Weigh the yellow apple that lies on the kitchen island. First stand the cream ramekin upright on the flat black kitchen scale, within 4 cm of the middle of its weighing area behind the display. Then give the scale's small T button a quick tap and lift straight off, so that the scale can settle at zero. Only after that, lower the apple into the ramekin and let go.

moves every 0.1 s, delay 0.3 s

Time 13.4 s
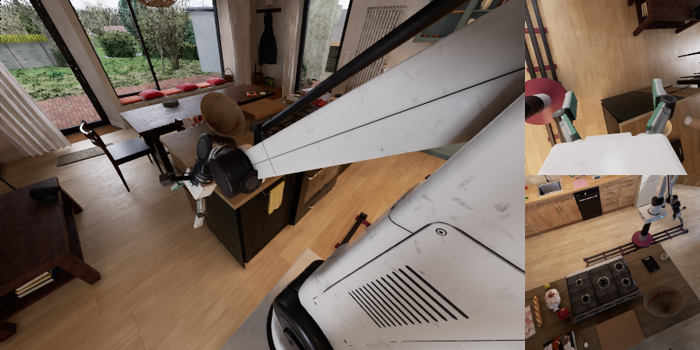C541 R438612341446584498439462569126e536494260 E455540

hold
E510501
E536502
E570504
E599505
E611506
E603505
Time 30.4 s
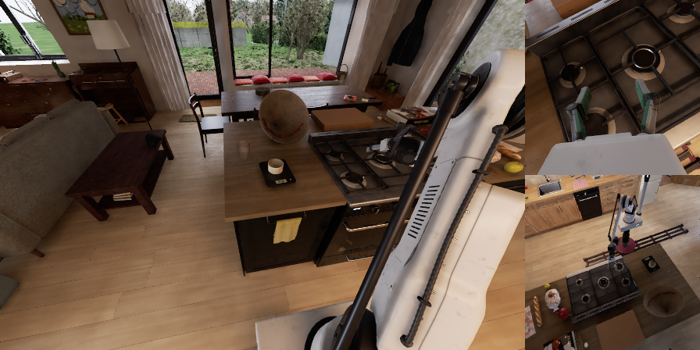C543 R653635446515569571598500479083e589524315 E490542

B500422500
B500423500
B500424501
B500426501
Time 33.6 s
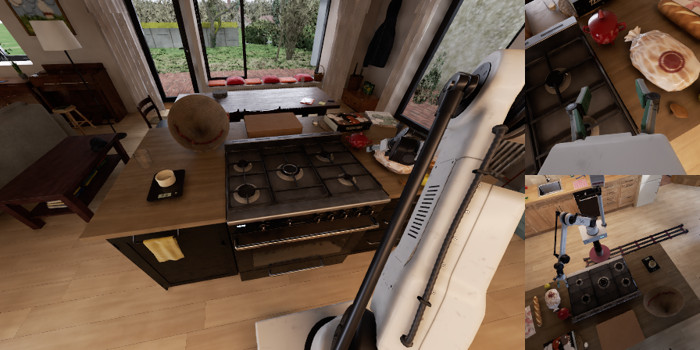C543 R653635446515569571598500479083e589524315 E490542

R561508468501500500500
R563509467
R563509467
R563509466501501500500
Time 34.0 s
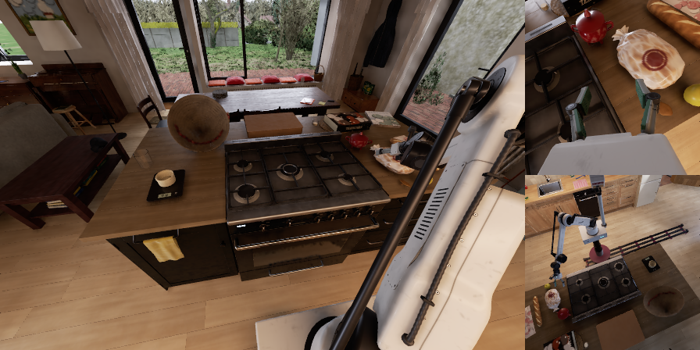C543 R666637439515568571598500479083e595525313 E490542

R564509466
R564508466502501499500
R564508467
R561508468
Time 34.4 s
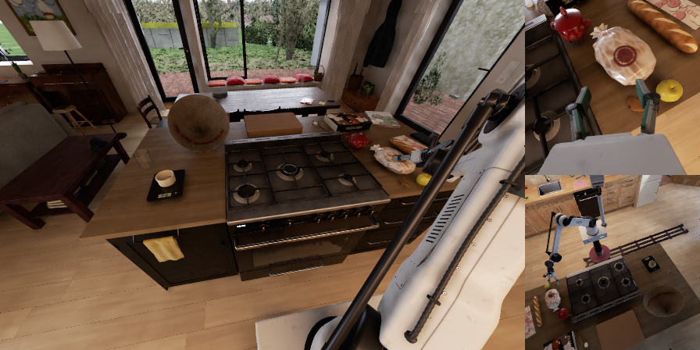C543 R685640429515568572598500479083e605529310 E490542

R557508470
R546507475501500500500
R536505481
R522503488
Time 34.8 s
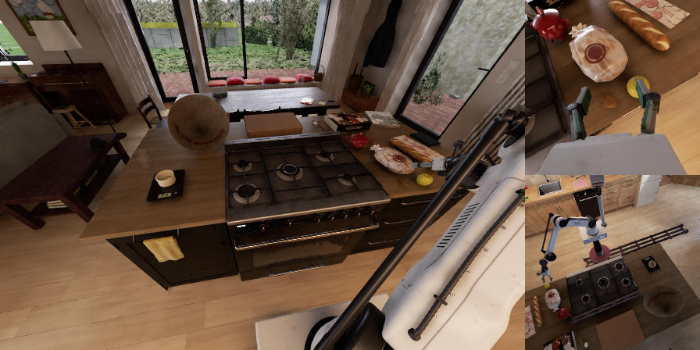C543 R705642419516567573598500479083e615535306 E490542

hold
hold
hold
hold
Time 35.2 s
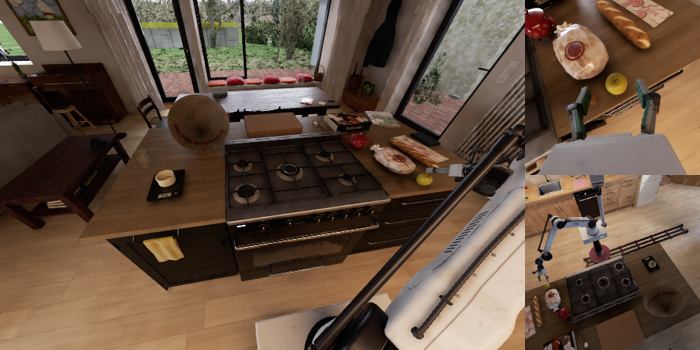C543 R717644412516566574598500479083e621540304 E490542

hold
hold
R501508506
R502517511
R503527518
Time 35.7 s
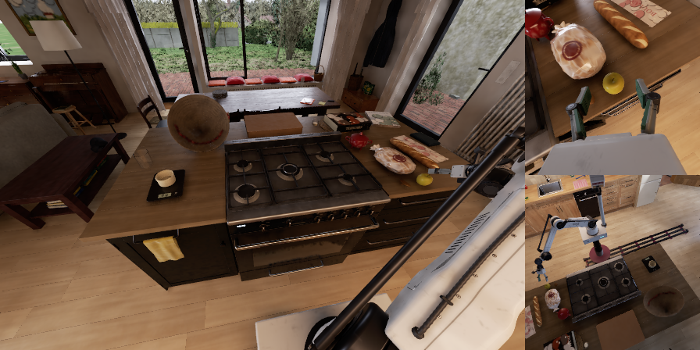C543 R718644412516566574598500479083e622540303 E490542

R503533521
R503536523
R503537524
R503533521
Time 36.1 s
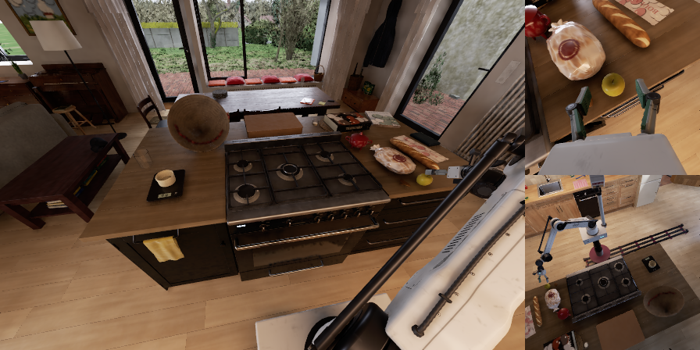C543 R719649415516566574598500479083e623543305 E490542

R503526517
R502517511
hold
hold
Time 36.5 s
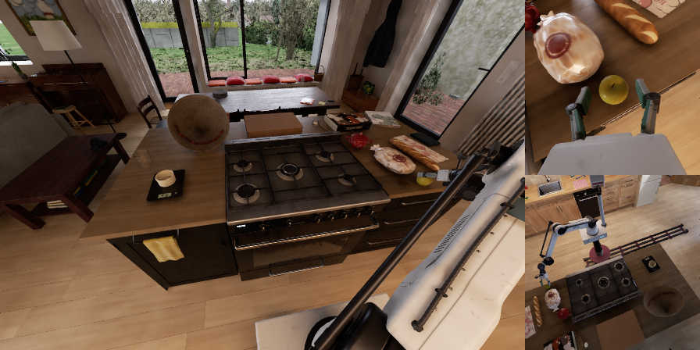C543 R720660422516566574598500479084e626554311 E490542

R500501500500500500464
R500500500
hold
hold
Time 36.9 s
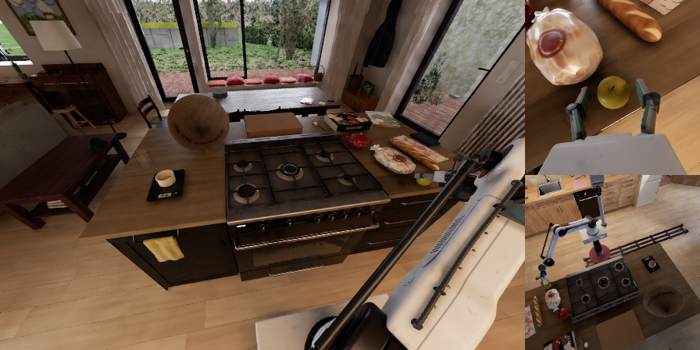C543 R720663424516566574598500479084e627558313 E490542

hold
hold
hold
hold
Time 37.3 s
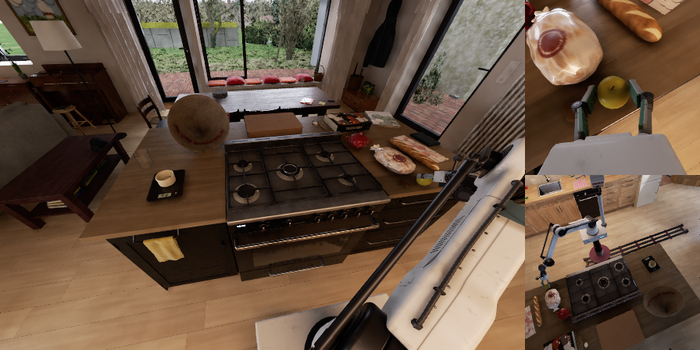C543 R720663424516566574598500479059e627558313 E490542

R499488500
R496474500
R492454500
R485441499500499500500
R470440499500498500500
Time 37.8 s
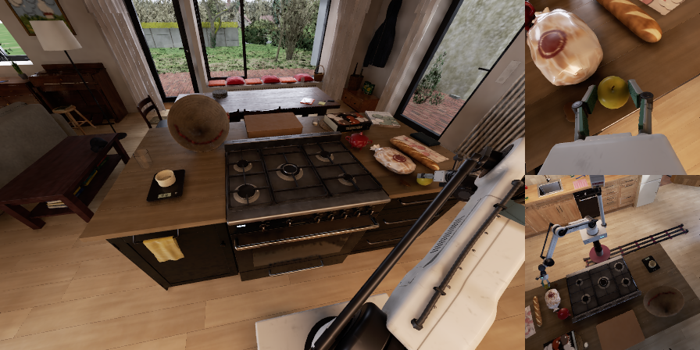C543 R720662424516566574598500479058e627558312 E490542

R454449499500496500500
R438465499501494500500
R428481499501492500500
R423492499500491500500
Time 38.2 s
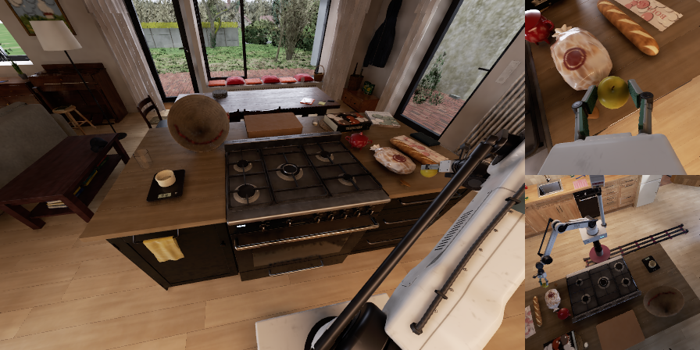C543 R715645424515566573598500480058e622546310 E490542

R420497499500491500500
R419500498500491500500
R419500498500491500500
R419501498500490501500
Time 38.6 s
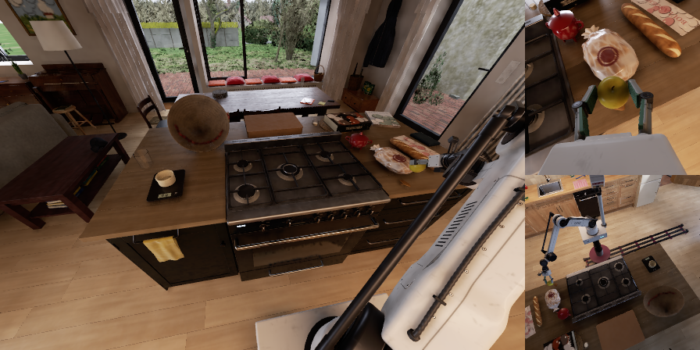C543 R693639424510566575599500487058e612533307 E490542

R419501498499490501500
R419501498499490501500
R419501498500491500500
R419500498500491500500
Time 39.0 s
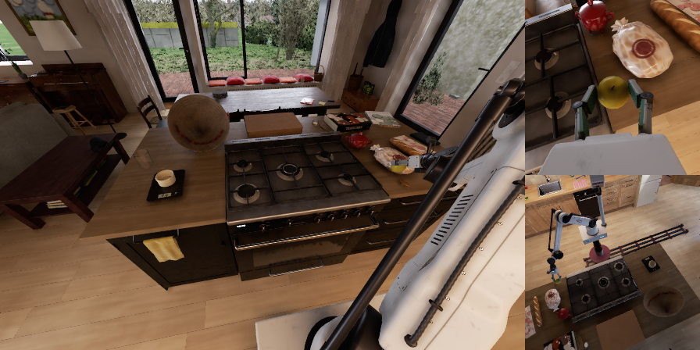C543 R669639423503565576600500496058e602524306 E490542

R419500498500491500500
R419500498500490500500
R420500498500490501500
R419501498500490501500
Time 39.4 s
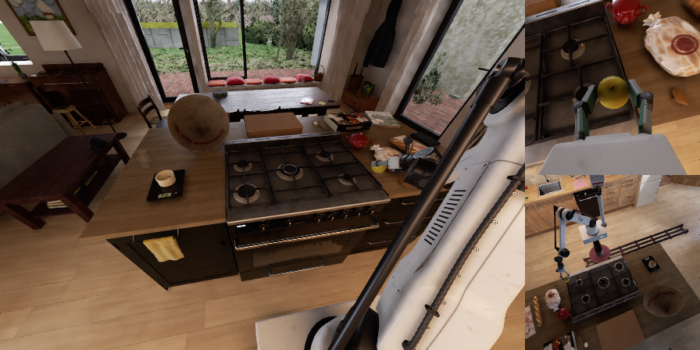C543 R644639423496565575600500506058e592518305 E490542

R419501498500491501500
R419501498500491500500
R419500497500491500500
R420500497500491500500
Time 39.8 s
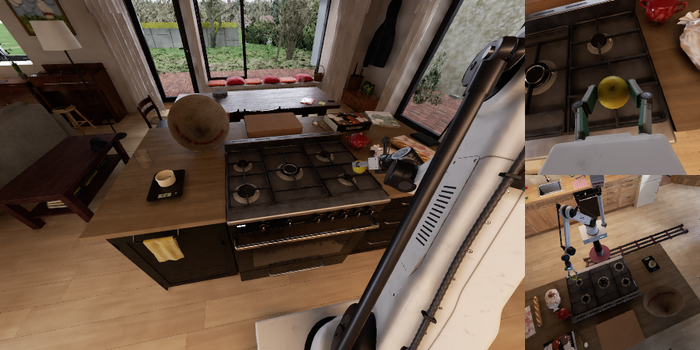C543 R619639422488565575599500516058e583514305 E490542

R419500497500491501500
R419500498500491501500
R419500498500490501500
R419500498500490500500
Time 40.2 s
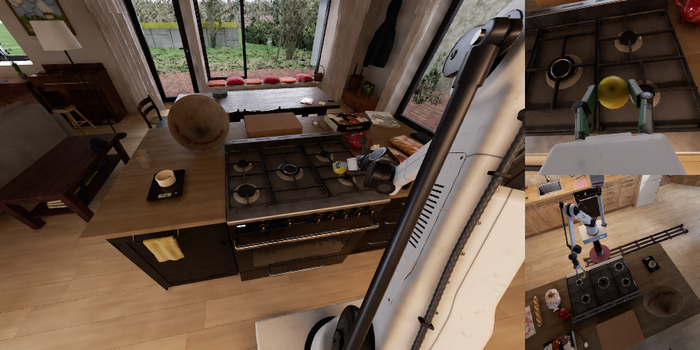C543 R595639421482566573597499524058e574510305 E490542

R420500498500490500500
R420500498500491500500
R420500497500491500500
R419500497500491501500
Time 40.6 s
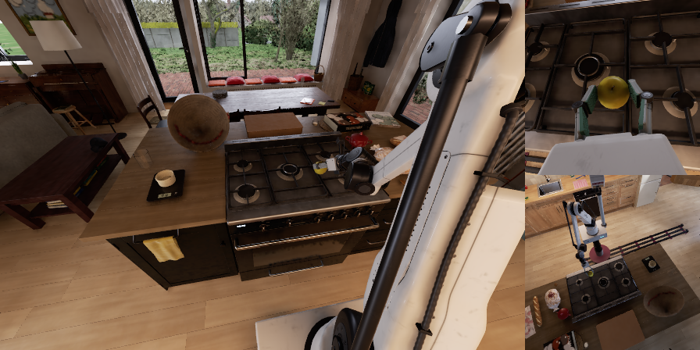C543 R570639421475566571594500534058e565508305 E490542

R419500497500491501500
R419500498500491501500
R420500497500491500500
R419500497500491500500
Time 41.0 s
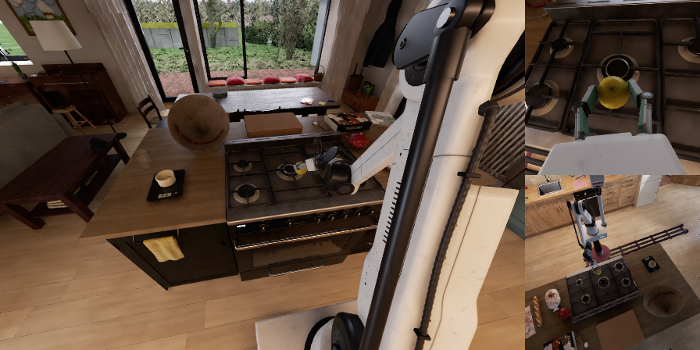C543 R545639420468566569591500542058e556507305 E490542

R419500497500491500500
R419500498500490501500
R419500497500490501500
R420500497500490501500
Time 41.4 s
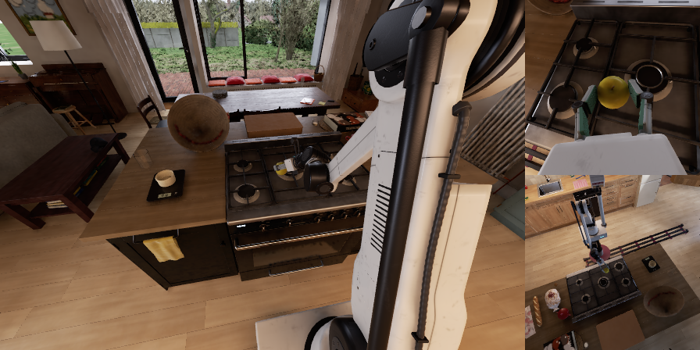C543 R521640419462566565586499550058e547507306 E490542

R420500497500491500500
R420500498500491500500
R419501498500491500500
R419500497500491501500
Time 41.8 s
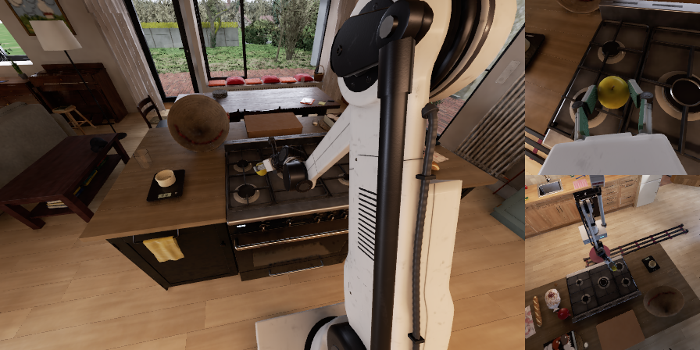C543 R496640418456566561581500559058e538508307 E490542

R419500497500491501500
R419500497500491501500
R419500497500491500500
R420500497501491500500
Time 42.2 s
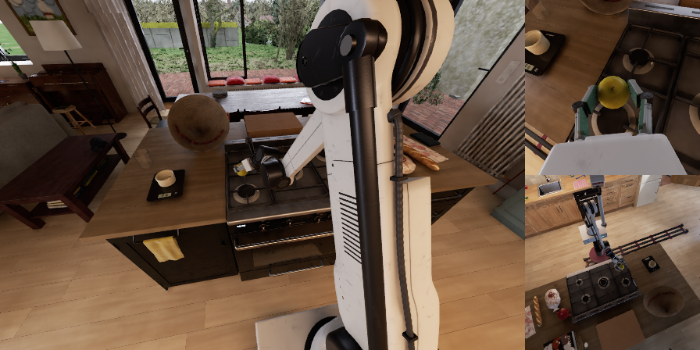C543 R471640418451566557575500566058e529510308 E490542

R420500497501491500500
R420500497500491501500
R420500497500491501500
R420500497500491501500
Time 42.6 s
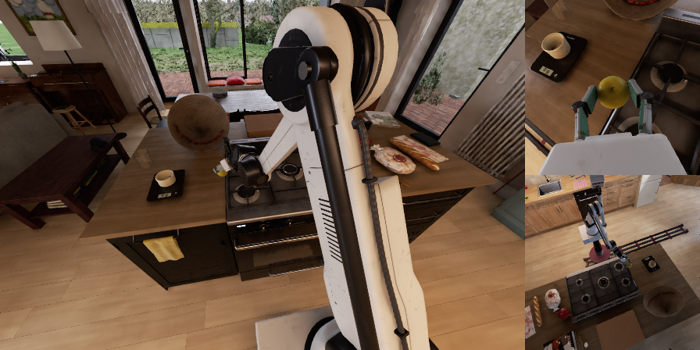C543 R447640417446566552569500573058e519514309 E490542

R420500497500491501500
R419500497500491500500
R420500497500491500500
R422500497501491500500
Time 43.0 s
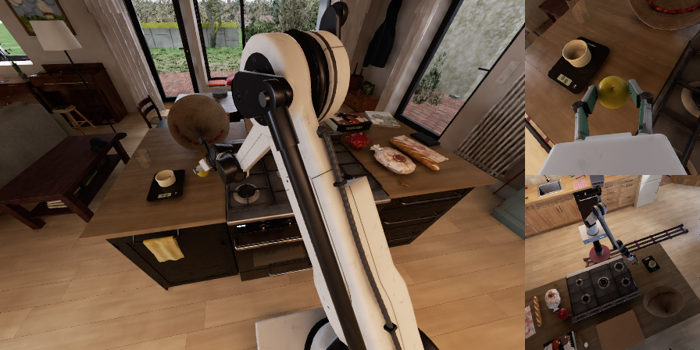C543 R422640416441566547562500579058e509519311 E490542

R426500498501492501500
R438500498500493501500
R453500498500494501500
R472500499
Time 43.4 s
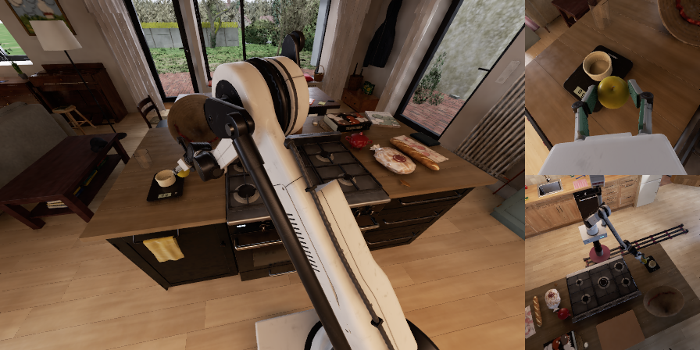C543 R398640415437566541554500584058e499525313 E490542

hold
hold
hold
hold
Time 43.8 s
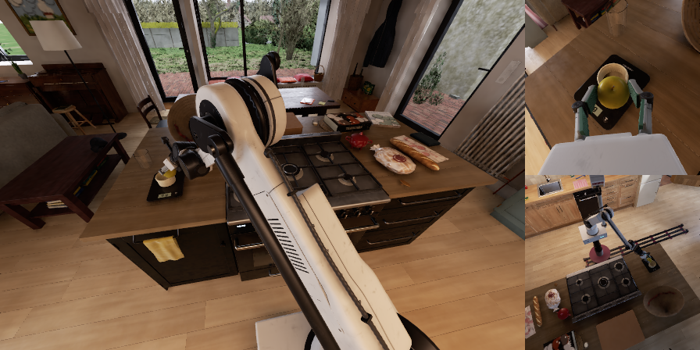C543 R383641415434566537549500587058e492531314 E490542

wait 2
R490501505
R480504511
R466511519
R460519523
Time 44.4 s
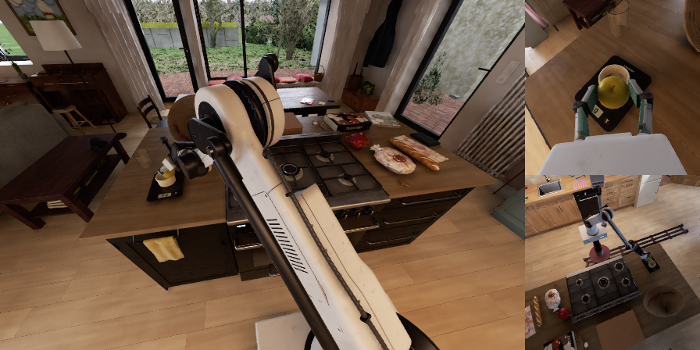C543 R383641415434566537549500587058e491532314 E490542

R467528519
R479535512
R491533505
R497526501
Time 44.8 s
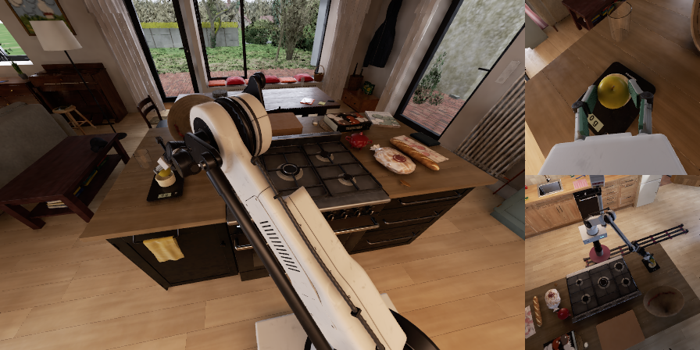C543 R373644420434566536549500587058e487539317 E490542

R499516500
hold
hold
hold
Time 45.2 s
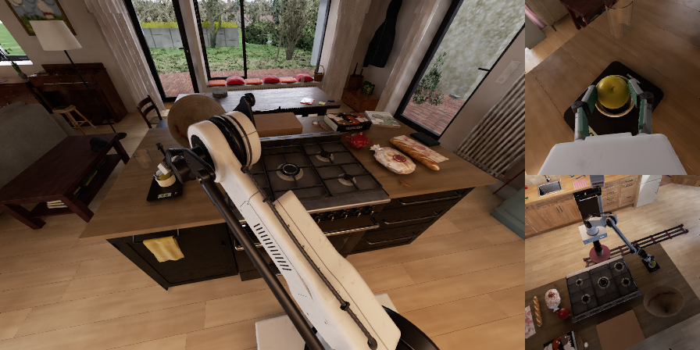C543 R370654422434565537549500587058e482548321 E490542

hold
R500500500500500500517
hold
hold
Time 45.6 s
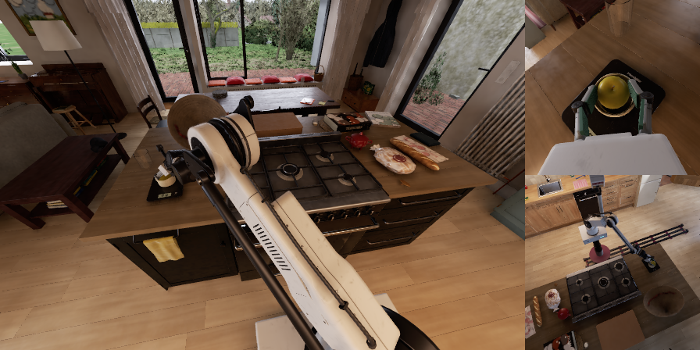C543 R369655422434566537549500587058e481549322 E490542

hold
R501499500
R503491499
R506480497500500500534
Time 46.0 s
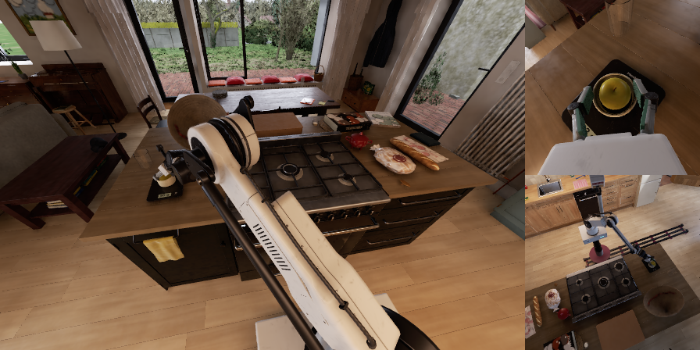C543 R369655422434566537549500587076e481549322 E490542

R512466493
R518456490
R525450486
R530448483
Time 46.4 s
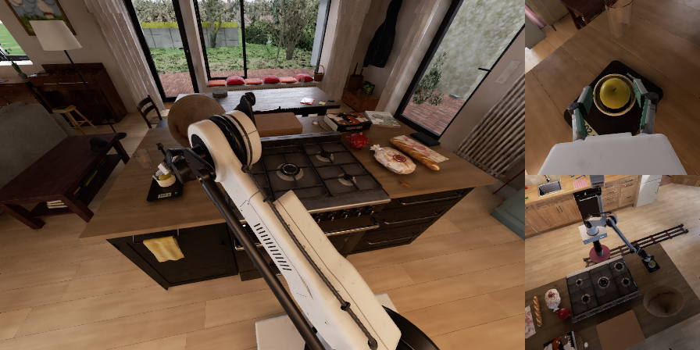C543 R370652422434566537549500587078e482548321 E490542

R533450481
R532454482
R527463485
R520472489
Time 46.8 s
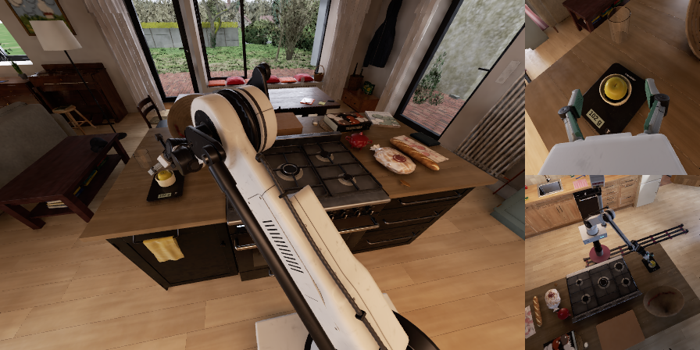C543 R378637418434566537549500587110e489535316 E490542

R512483493
hold
hold
hold
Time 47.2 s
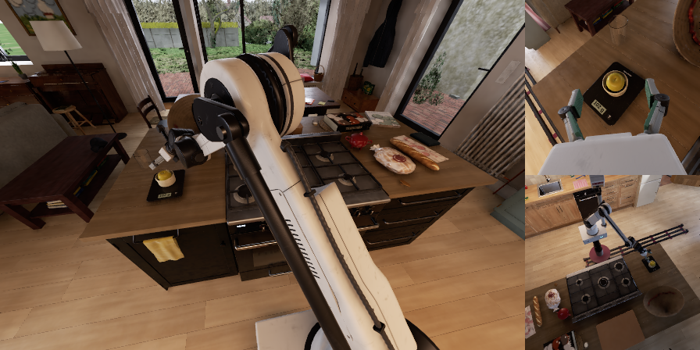C543 R386625413434566537549500587110e496524309 E490542

hold
hold
hold
hold
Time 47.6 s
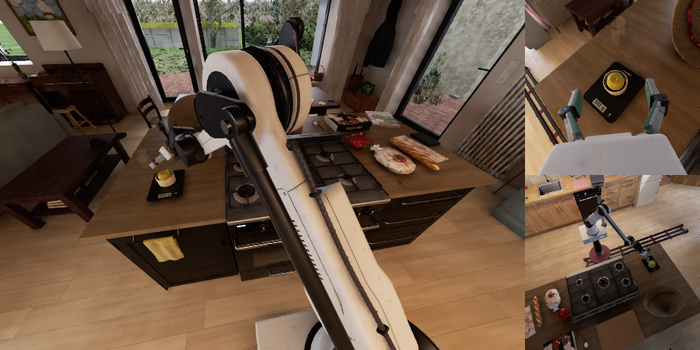C543 R387624413434566537549500587110e498522308 E490542

hold
hold
hold
hold
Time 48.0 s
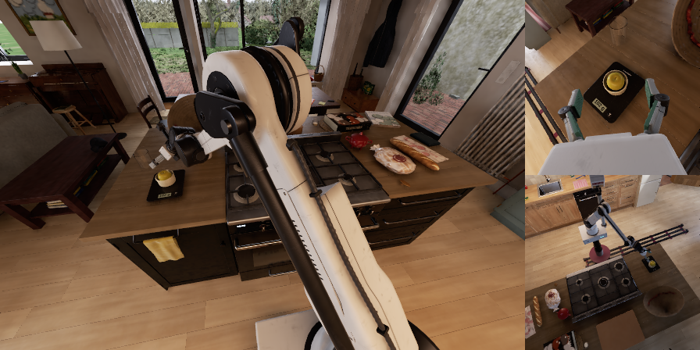C543 R387624413434566537549500587110e498522308 E490542

hold
hold
hold
hold
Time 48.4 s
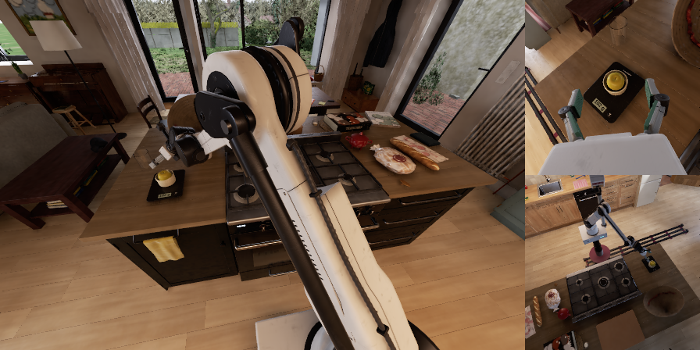C543 R387624413434566537549500587110e498522307 E490542

done
